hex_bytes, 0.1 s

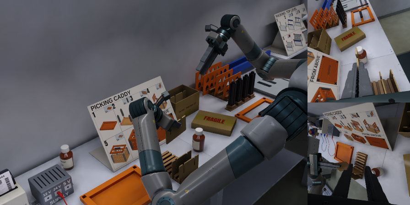R 196 651 1436, -54 70 -47, 47 72 51, 30. L 72 770 1181, 50 63 59, 66 15 -73, 3. Base. Camera 985, -1 49 87, 100 3 0

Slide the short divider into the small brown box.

7D176281C8607C0901C3B8E27807F58AB9518B2FFF800800800
